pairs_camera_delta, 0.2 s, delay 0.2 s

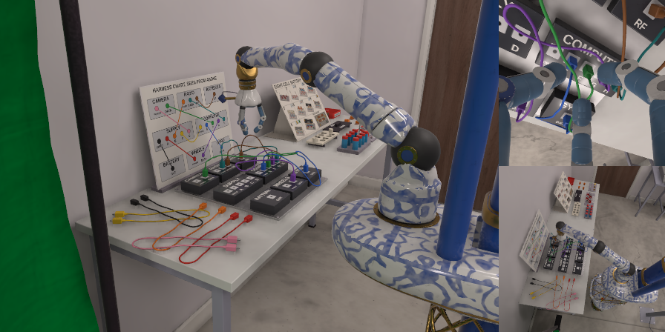R -1 -132 1469, 3 91 41, 50 -37 78, 31, tips 0 -23 147, 21 12 147, -20 12 146. Base. Camera 1375, 0 -94 -34

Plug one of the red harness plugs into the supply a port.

position x=-12 y=+17 z=-60 rotation rx=+3.0 ry=-15.4 rz=-11.1 grip=+1 thumb thumb_x=+0 thumb_y=-1 thumb_z=+0 index index_x=+0 index_y=+0 index_z=+0 middle middle_x=-1 middle_y=+0 middle_z=+0 | base forward=+0 left=+0 turn_left=+0.0
